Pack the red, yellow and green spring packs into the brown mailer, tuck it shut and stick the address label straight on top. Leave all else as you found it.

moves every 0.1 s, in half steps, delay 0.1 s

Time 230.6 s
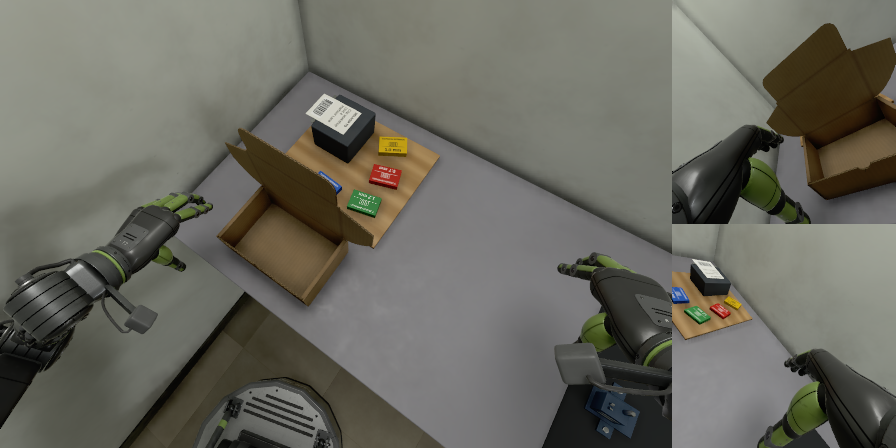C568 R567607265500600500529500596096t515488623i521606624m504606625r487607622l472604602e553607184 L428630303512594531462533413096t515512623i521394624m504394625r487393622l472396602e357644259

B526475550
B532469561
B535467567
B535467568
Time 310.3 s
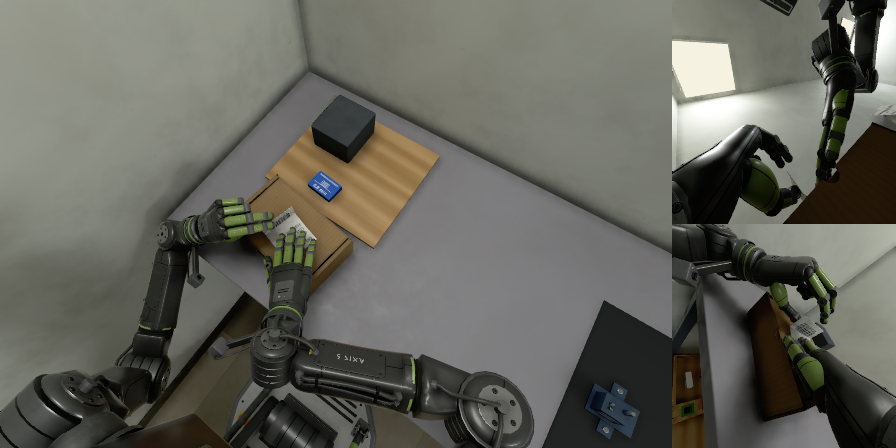C568 R470665286515597520486482597033t556604574i525648591m503657597r483645597l460623585e542623234 L458642314596515524478593530032t515482624i524436625m506435625r490460563l478460557e391675243

Ri502494508m502494507 L482496517t499490500r500500502e486492516
Ri503495507 L479498520t499489499r500500502l501500501
Ri502494507 L476496524t498489499
Ri502494507m501494507 L476498524
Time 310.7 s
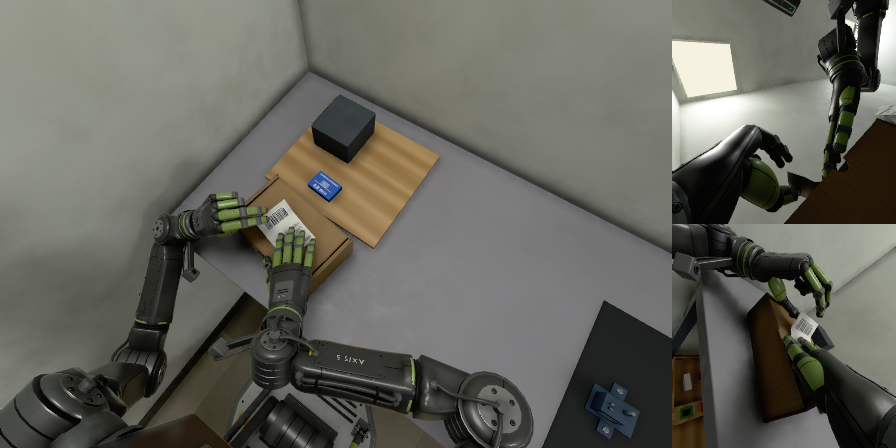C568 R470665287515597521486481597033t556604574i527647593m504657598r483645597l460623585e542623234 L454641317596514524478593530026t515476625i524435625m506435625r490460565l478460559e389674246

Rm501493508 L477498521l500501501
Ri501492508 L483494516t500500501
Ri501492509m501493509 L489486510
Ri501491510m501492509 L492472506504494498500
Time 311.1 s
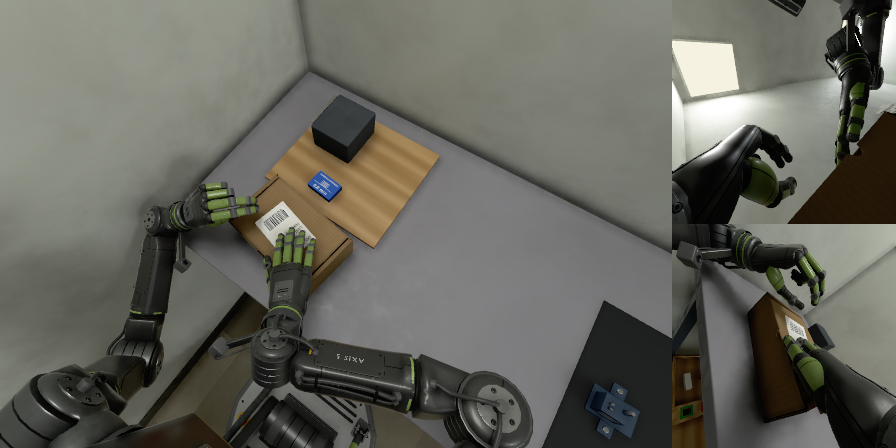C568 R470665287515597521486481597032t556604574i527646593m504656598r483645597l460623585e542623234 L449641322596515524478593530019t515470624i524436625m506435625r490460566l479461560e388673250

Ri501492509m501491510 L495462503506488494500
Ri501491510m501491510 L498460496506486494500
Ri501491510m501491510 L500466496505488497500
Ri501490510 L500478496504492500500
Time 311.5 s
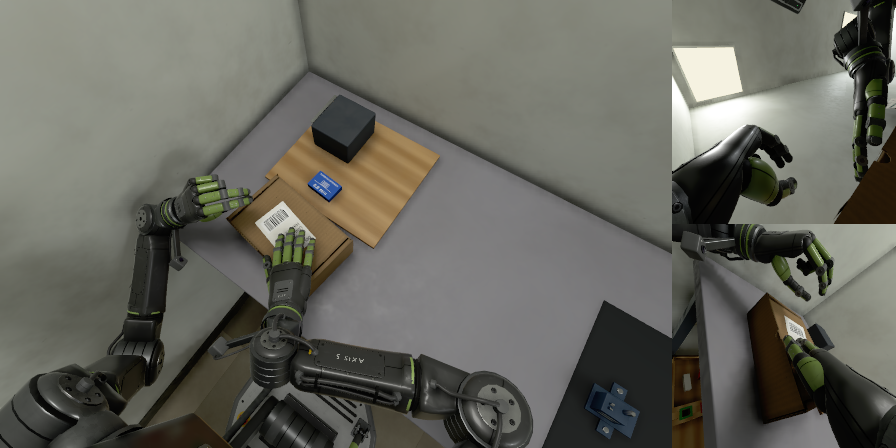C568 R470665287515597521486481597031t556604574i527645595m504655600r483645597l460623585e542623234 L448634323594511531479592531020t514470625i524436625m506435625r490460566l479461560e388673249

Ri500490510 L501492497
Rm501491509
Ri500490510
Rm501491509
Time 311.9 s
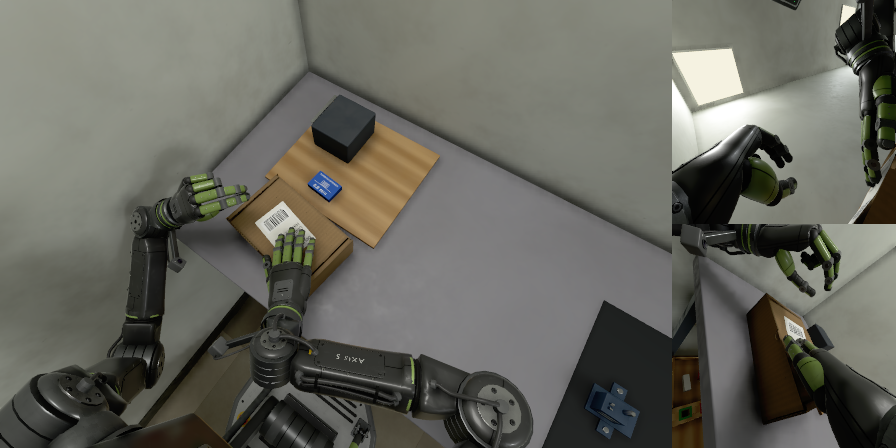C568 R470664287515597521486481597030t556604574i527644596m505655601r483645597l460623585e542623234 L447631323593511535478592532020t514470625i524435625m506435625r490460566l479461560e388673249

Rm501490509
Ri500490510m501490510 L502498499
L503498501
Rm501490510
hold
